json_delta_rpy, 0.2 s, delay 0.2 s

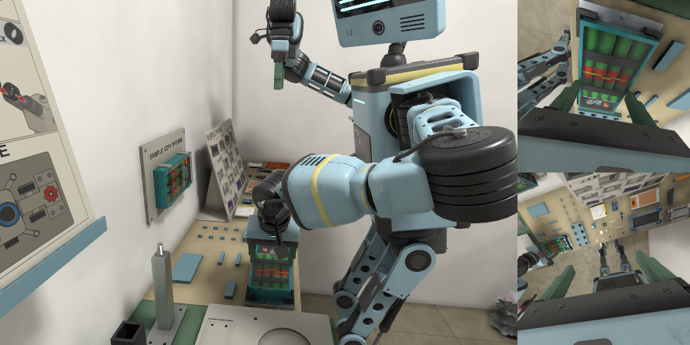R 364 21 446, 0 0 -100, 0 -100 0, 110. L 336 354 54, 2 -33 -94, 100 5 0, 80. Base. Camera 299 941 458, 12 -94 -31, -99 -14 3

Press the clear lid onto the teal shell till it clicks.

{"left": {"position": {"x": 0.3, "y": -2.9, "z": -0.8}, "rotation": {"roll": 1.1, "pitch": 0.4, "yaw": -0.4}, "grip": 0.56}}
